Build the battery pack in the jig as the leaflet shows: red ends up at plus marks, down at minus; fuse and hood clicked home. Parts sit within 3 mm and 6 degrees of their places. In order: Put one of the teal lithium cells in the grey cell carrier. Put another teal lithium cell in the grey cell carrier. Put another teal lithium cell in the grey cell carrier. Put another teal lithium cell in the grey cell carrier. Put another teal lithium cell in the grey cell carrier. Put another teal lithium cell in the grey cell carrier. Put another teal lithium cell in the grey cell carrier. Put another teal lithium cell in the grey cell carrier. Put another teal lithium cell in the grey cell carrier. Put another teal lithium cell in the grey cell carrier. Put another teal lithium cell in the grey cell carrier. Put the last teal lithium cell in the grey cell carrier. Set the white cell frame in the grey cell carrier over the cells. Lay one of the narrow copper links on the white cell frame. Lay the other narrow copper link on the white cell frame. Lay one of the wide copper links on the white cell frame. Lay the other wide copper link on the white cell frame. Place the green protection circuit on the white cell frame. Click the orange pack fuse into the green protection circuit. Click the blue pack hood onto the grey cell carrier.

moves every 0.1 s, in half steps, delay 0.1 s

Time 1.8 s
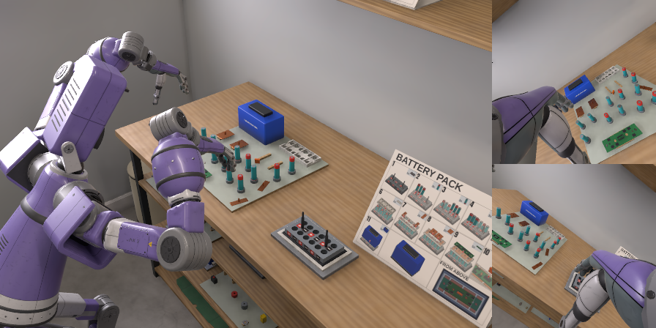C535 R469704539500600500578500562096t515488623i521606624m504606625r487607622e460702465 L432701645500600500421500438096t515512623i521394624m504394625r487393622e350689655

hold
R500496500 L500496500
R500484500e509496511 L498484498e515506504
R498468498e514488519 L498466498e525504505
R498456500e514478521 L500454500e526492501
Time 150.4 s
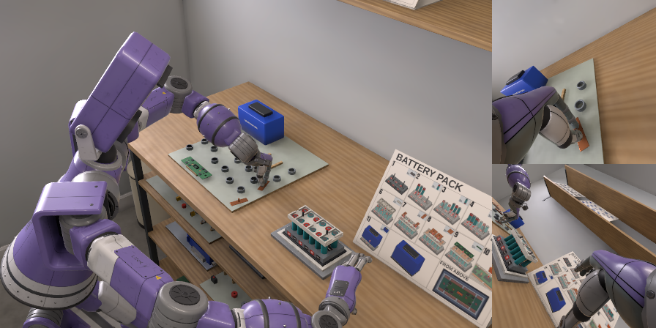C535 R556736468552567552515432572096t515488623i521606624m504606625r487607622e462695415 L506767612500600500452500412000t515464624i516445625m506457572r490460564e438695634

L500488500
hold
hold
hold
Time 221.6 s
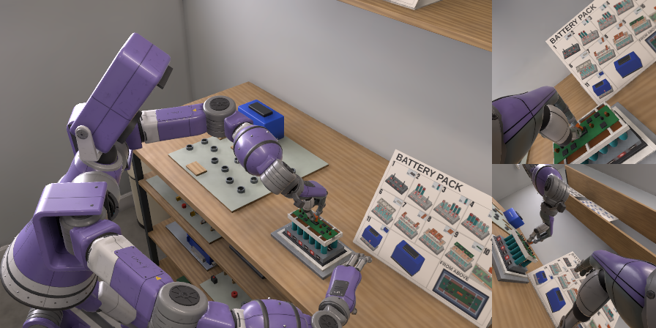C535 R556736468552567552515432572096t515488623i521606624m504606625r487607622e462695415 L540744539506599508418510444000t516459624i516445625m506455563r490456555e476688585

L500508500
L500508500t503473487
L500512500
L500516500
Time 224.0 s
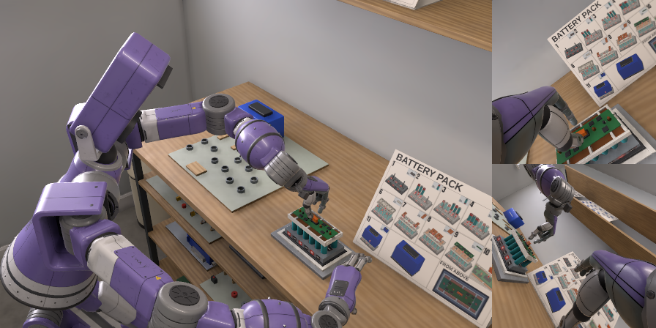C535 R556736468552567552515432572096t515488623i521606624m504606625r487607622e462695415 L542740540501600501419501441008t515470625i515437625m507458572r490459565e475686585

L515502510m500499502
L506504503
hold
L500502500
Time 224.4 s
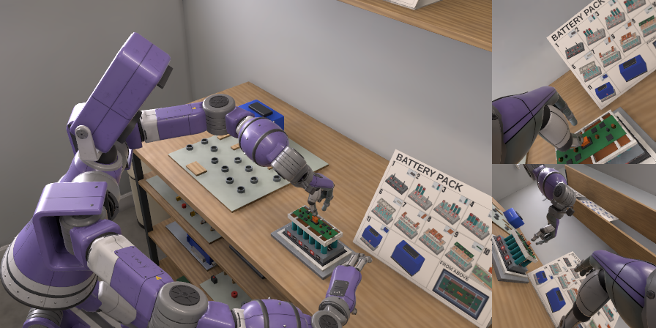C535 R556736468552567552515432572096t515488623i521606624m504606625r487607622e462695415 L544741542500600500420500441008t515470625i515437625m507457574r490460566e475687585

hold
hold
L500506504
L503512506
L503514506
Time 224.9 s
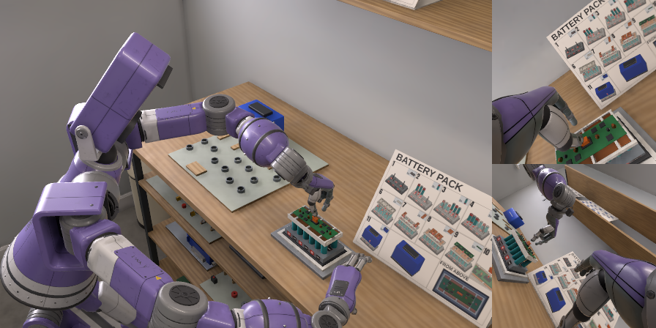C535 R556736468552567552515432572096t515488623i521606624m504606625r487607622e462695415 L544742542500600500420500441008t515470625i515437625m507457574r490460566e475687586

L502510502
L500510500
L500514500
L500514502
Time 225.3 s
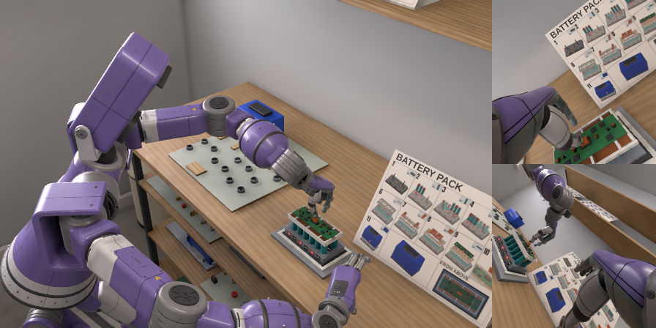C535 R556736468552567552515432572096t515488623i521606624m504606625r487607622e462695415 L544743542501600500420500441008t515470625i515437625m507457574r490460566e475688586

hold
L500506502t501500500
L500498502
L500484502e500484500
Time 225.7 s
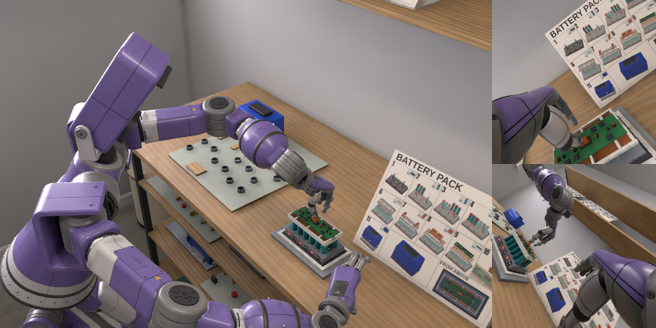C535 R556736468552567552515432572096t515488623i521606624m504606625r487607622e462695415 L544743542500600500420500441008t515470624i515437625m507457574r490460566e475688586

L500470502
L497456508
L494456517
L496462519
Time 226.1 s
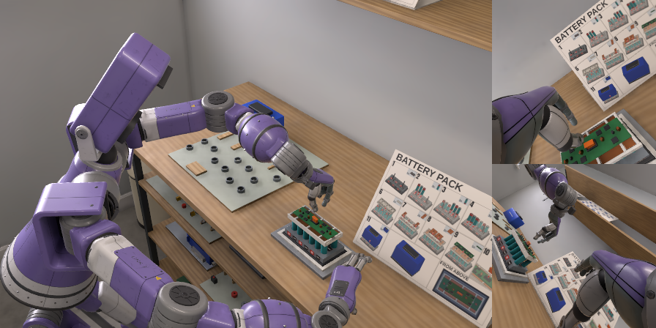C535 R556736468552567552515432572096t515488623i521606624m504606625r487607622e462695415 L544736544501600500420500441008t515470624i515437625m507457574r490460566e475685587

L497476512
L499486506
hold
hold
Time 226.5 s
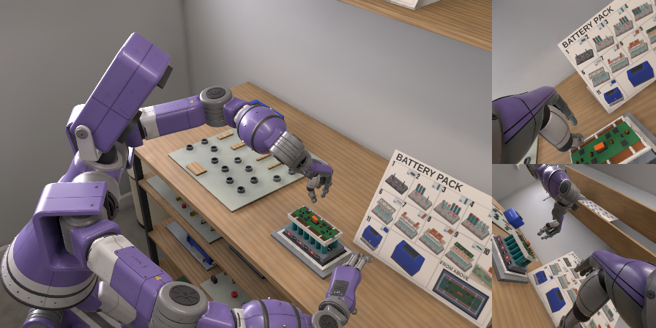C535 R556736468552567552515432572096t515488623i521606624m504606625r487607622e462695415 L543732546500600500420500441008t515470624i515437625m507457574r490460566e474682589

hold
Lt500501500i500498501m499500501
Lt499510502i500487502m499499510
Lt499525502i502474502m498486535
Lt500535499i505468499m498463546
Lt501531497i504473497m499443536
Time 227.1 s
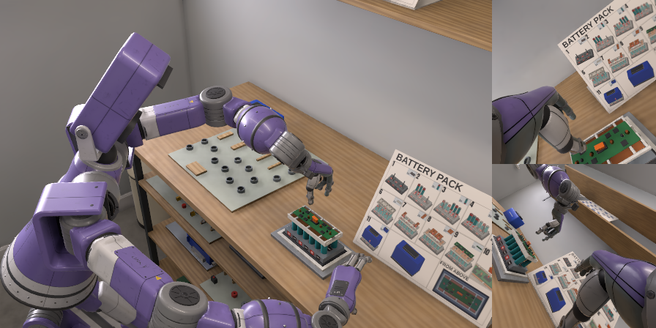C535 R556736468552567552515432572096t515488623i521606624m504606625r487607622e462695415 L543732546500600500420500441039t514487627i516416628m505451601r490460566e474682589

Li506484497m502458515
Lt500508498m502475501
Lm502489499
hold
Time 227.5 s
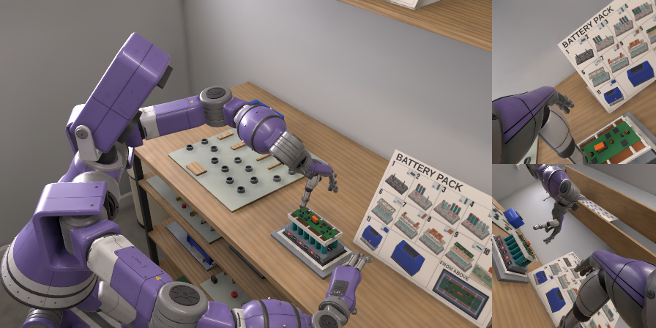C535 R556736468552567552515432572096t515488623i521606624m504606625r487607622e462695415 L543732546500600500420500441096t515512623i523394624m506398625r490460566e474682589

L499492508t500495501i500505501m500509500
L495476523t500489501i500511501m500512500
L487468550t500488501i500512500m500512500
L481470581t500487500i500511500m500510500e469478568
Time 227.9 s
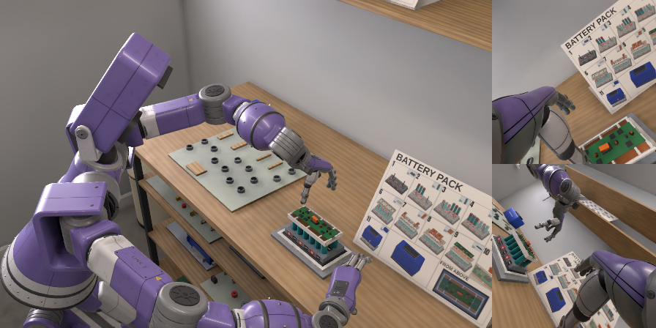C535 R556736468552567552515432572096t515488623i521606624m504606625r487607622e462695415 L543729549501600500420500441085t515504624i523404626m506405625r490460566e473681591

L475480603t500495500i500505500m500505500
L474488612t500495500i500505500m500504500
L473494614t500492500i500504500m500504500
L473496614t500498500i500502500m500502500
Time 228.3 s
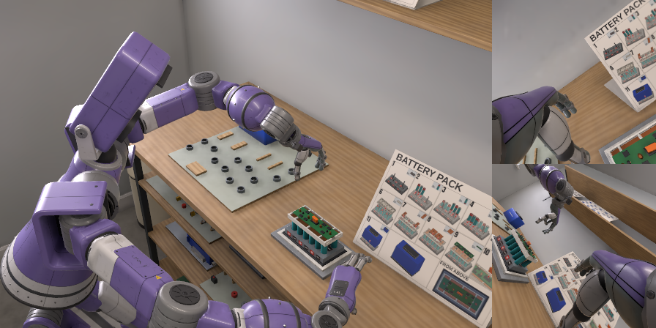C535 R556737468552567552515432572096t515488623i521606624m504606625r487607622e462695415 L538725570501600500420501441067t515495624i523412625m506412625r490460566e465679607

L472498612500500502500t500493500i500504500m500504500e438502573
L473502614t500502500i501500500m500499500e435502568
L473502616m500499500e433502562
L473502616i500498500
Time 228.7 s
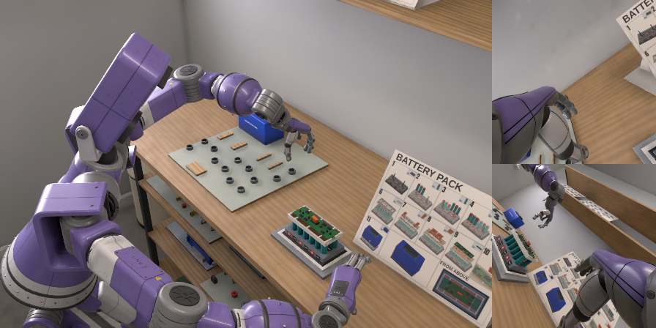C535 R556736468552567552516432572096t515488623i521606624m504606625r487607622e462695414 L531725597500600500419500441062t515491624i524414625m506414625r490460566e449680626

L473500616
L473504614
L474502612
L473502616
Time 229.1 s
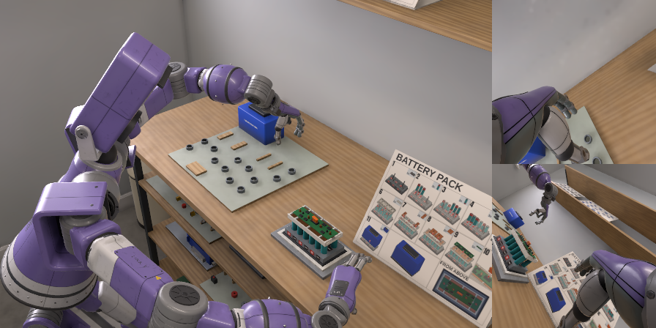C535 R556736468552567552515432572096t515488623i521606624m504606625r487607622e462695415 L525725620500600500419500441064t515493624i523414625m506414625r490460566e435683635

L473502614500502500500
L473502614e450502522
L473502614
L473502616
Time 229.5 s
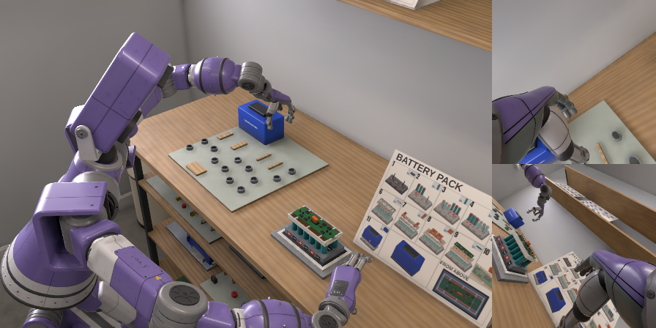C535 R556736468552567552515432572096t515488623i521606624m504606625r487607622e462695415 L520726644500600500419500442064t515493624i523414625m506414625r490460566e425684640

L473504614
L472504612
L472502612
L473506614
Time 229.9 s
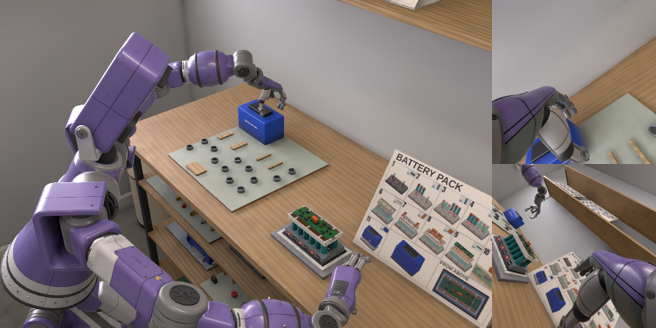C535 R556736468552567552515432572096t515488623i521606624m504606625r487607622e462695415 L515726665500600500419500442064t515493624i523414625m506414625r490460566e421685641

L475510614
L474514612502500500500
L474520606e531498492
L478530591
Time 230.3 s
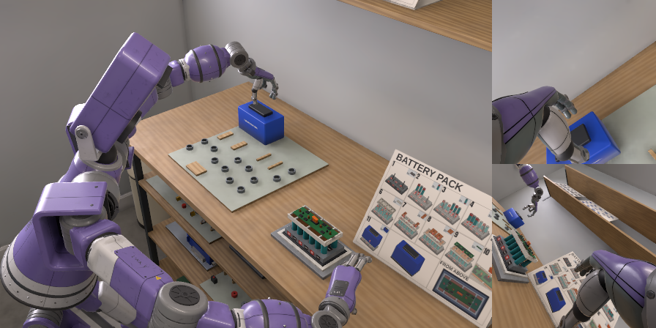C535 R556736468552567552515432572096t515488623i521606624m504606625r487607622e462695415 L509729688500600500419500442064t515493624i523414625m506414625r490460566e422686641

L487532564
L493536531
L499526510
hold
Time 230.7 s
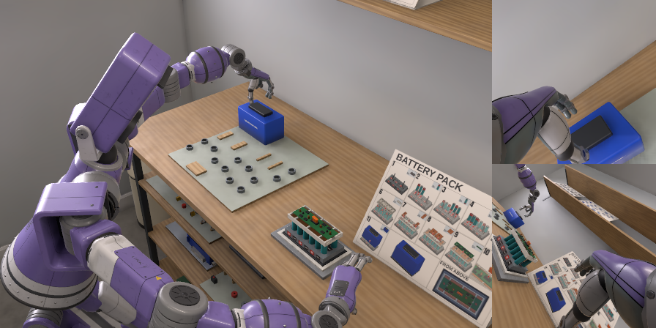C535 R556736468552567552516432572096t515488623i521606624m504606625r487607622e462695415 L506736699500600500419500441064t515493624i523414625m506414625r490460566e429688638

hold
hold
hold
L502518496t500495500i500505500m500505500
L501534494
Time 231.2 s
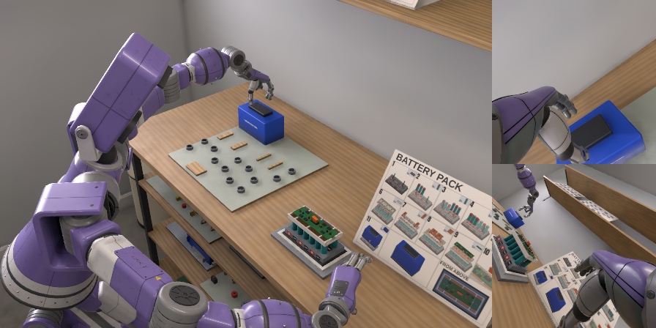C535 R556736468552567552515432572096t515488623i521606624m504606625r487607622e462695415 L506736699500600500419500441064t515493624i523414625m506414625r490460566e429688638

L502538496t500495500i500505500m500505500
L500528500t500496500i500505500m500505500
L500520500t500496500i500505500m500505500
L500512500t500496500i500505500m500505500
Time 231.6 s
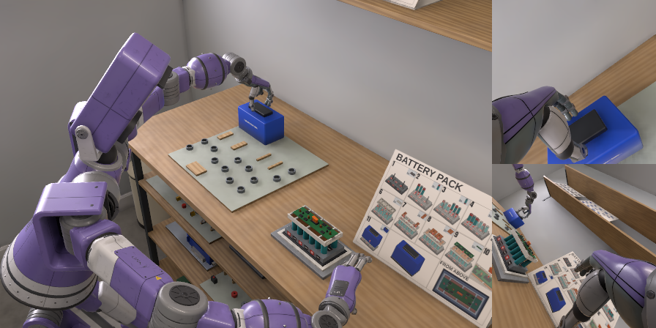C535 R556736468552567552515432572096t515488623i521606624m504606625r487607622e462695415 L506743699500600500419500441052t515487624i523420625m506420625r490460566e429691638

Lt500496500i500505500m500505500
Lt500496500i500505500m500505500
Lt500496500i500505500m500505500
Lt500494499i500503499m500503499
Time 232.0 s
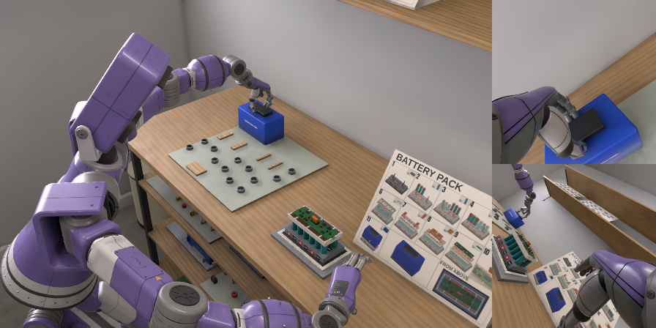C535 R556736468552567552515432572096t515488623i521606624m504606625r487607622e462695415 L506744699500600500419500441041t515483625i524427625m506427626r490460566e429692638

Lt501478495i499509498m500509497r500500498
Lt503465489i498516496m499516494r500500497
Lt504462487i498519495m499518493r500500497
Lt504461486i498521494m499520492r500500497
Lr500500497
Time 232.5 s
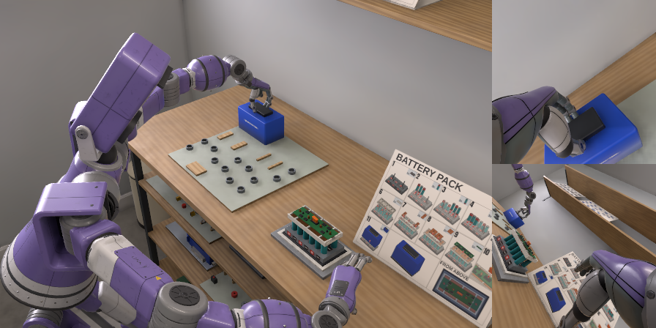C535 R556736468552567552515432572096t515488623i521606624m504606625r487607622e462695415 L506744699500600500419500441038t515480624i523427625m506427625r490459562e429692638

L500496500r500500497
L500480500r500500497
L501464494
L506452467r500499498
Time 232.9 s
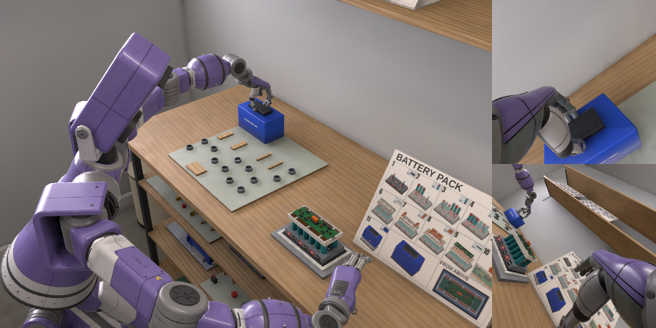C535 R556736468552567552515432572096t515488623i521606624m504606625r487607622e462695415 L506742699500600500419500441038t515480624i523427625m506427625r490459559e429691638

L513448438
L518452413
L521462401r500499499
L522470395e479486506
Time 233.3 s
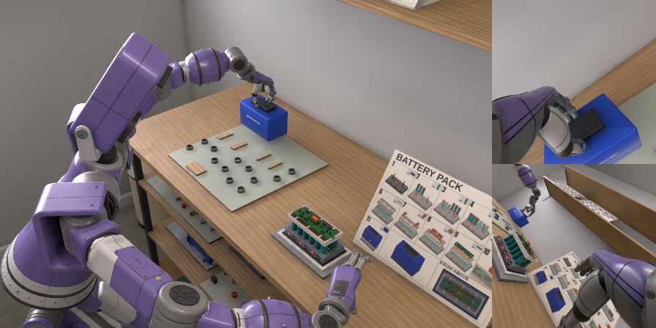C535 R556736468552567552515432572096t515488623i521606624m504606625r487607622e462695415 L510731682500600501419501441038t515480624i523427625m506427625r490458557e420687641

L522474395
L524476393
L522478393
L524478393498500500500
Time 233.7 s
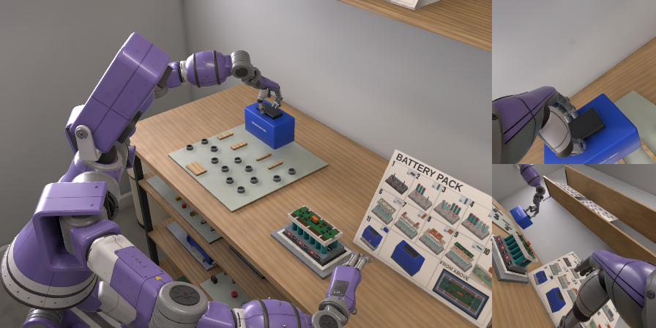C535 R556736468552567552515432572096t515488623i521606624m504606625r487607622e462695415 L515727660500600501419501441038t515480624i523427625m506427625r490458556e420686641

L522480395
L524482393e529486491
L522480395
L524478393
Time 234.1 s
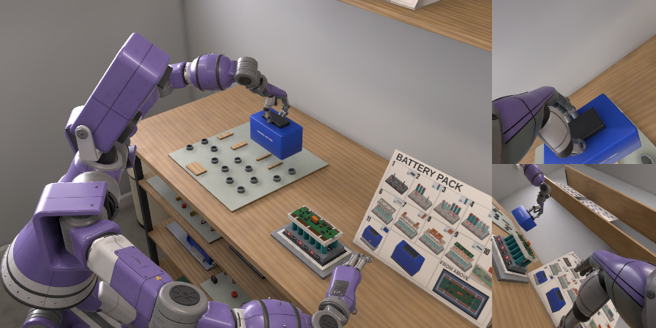C535 R556736468552567552515432572096t515488623i521606624m504606625r487607622e462695415 L520723638500600500419501441038t515480624i523427625m506427625r490458556e426683639

L524480391
L522482393
L522480393e557478469
L522482395
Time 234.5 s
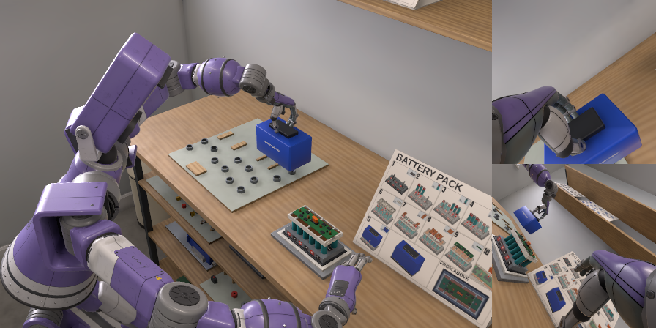C535 R556736468552567552516432572096t515488623i521606624m504606625r487607622e462695415 L524719616500600500419500441038t515480624i523427625m506427625r490458556e436680634

L522480395
L522482395
L524480393e564476446
L522482395
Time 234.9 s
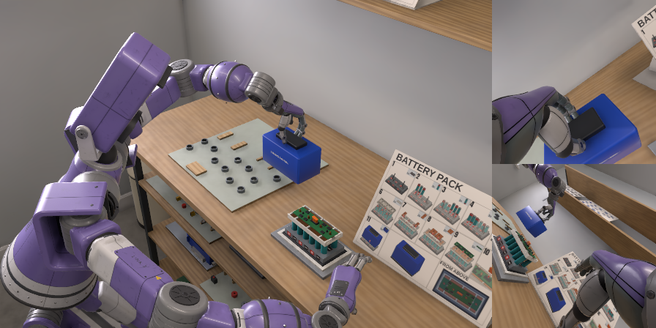C535 R556736468552567552516432572096t515488623i521606624m504606625r487607622e462695415 L529715597500600500419500441038t515480624i523427625m506427625r490458556e446678628

L522480393
L522480393
L522482393e556480425
L524484391e553480418
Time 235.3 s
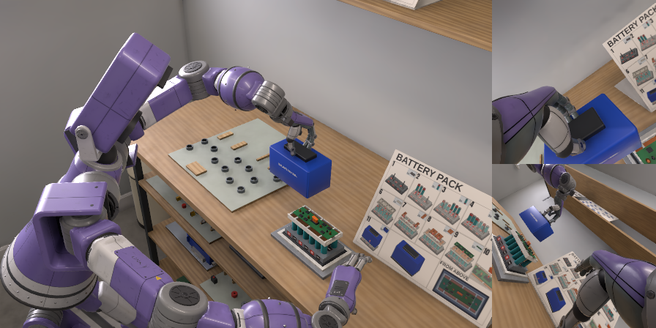C535 R556736468552567552516432572096t515488623i521606624m504606625r487607622e462695415 L533712574500600500419500441038t515480624i523427625m506427625r490458556e458674615

L522486395e547484416
L522492393e544490412
L522496395e540492407
L520510407e531502418
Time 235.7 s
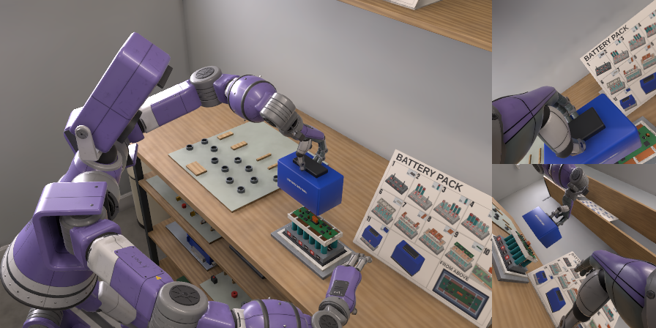C535 R556737468552567552516432572096t515488623i521606624m504606625r487607622e462695415 L539710549499600500419500441038t515480624i523427625m506427625r490458556e471670593

L514522428500498498500e523508435
L508530461
L503528488
L500518500
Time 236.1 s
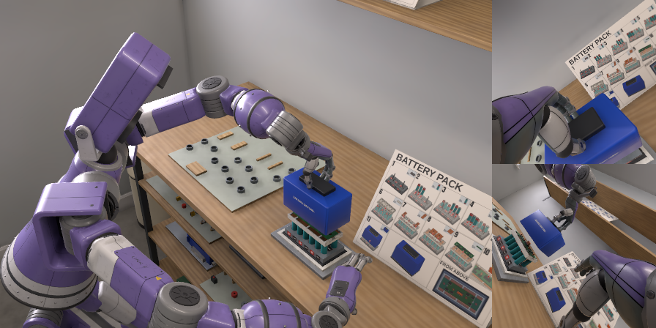C535 R556736468552567552515432572096t515488623i521606624m504606625r487607622e462695415 L541715539500600500420500440038t515480624i523427625m506427625r490458556e474673584

hold
L500498500
hold
hold
L498504500500502500500
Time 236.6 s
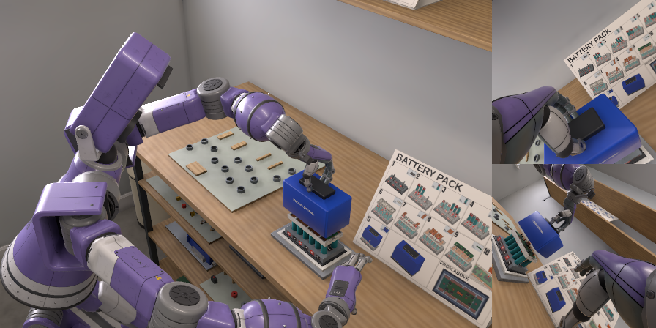C535 R556736468552567552515432572096t515488623i521606624m504606625r487607622e462695415 L541716539500600500420500440038t515480624i523427625m506427625r490458556e474673584

L498510500498504500500
L498518500
L498524502
L498536502
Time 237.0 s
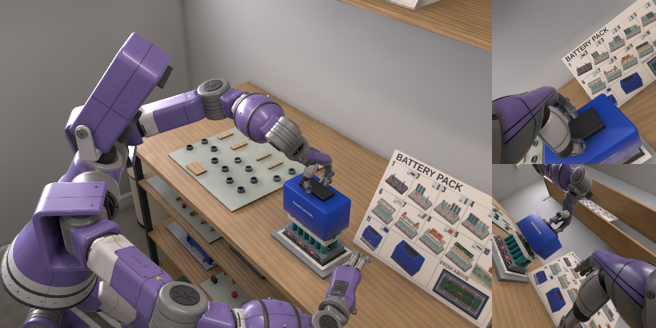C535 R556736468552567552515432572096t515488623i521606624m504606625r487607622e462695415 L541719539500600499419500442038t515480624i523427625m506427625r490458556e474674585

L500544500
L500550500
L500550500
L500542500e504516498
